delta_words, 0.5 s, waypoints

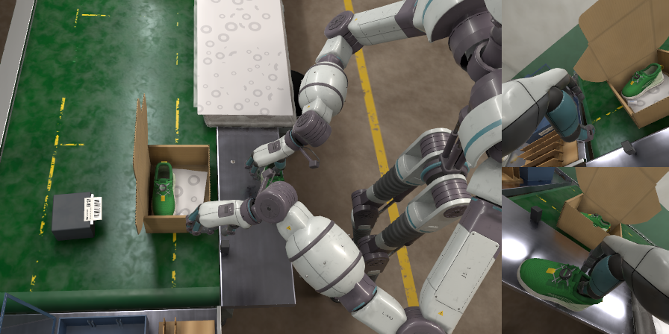R 162 1412 826, -1 100 0, -100 -1 -7, 23, tips 21 37 153, 30 80 155, 6 81 155. L -6 1257 557, -18 98 -2, 98 18 5, 44, tips 19 -14 150, 21 -102 151, 9 -54 93. Base. Camera 1480, 7 85 52, 100 -8 0

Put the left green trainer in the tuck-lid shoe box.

R right 0 close 8t500503500i500495499m500495499 L right 0 close 1t501500500i500500500m500500499 B500500500
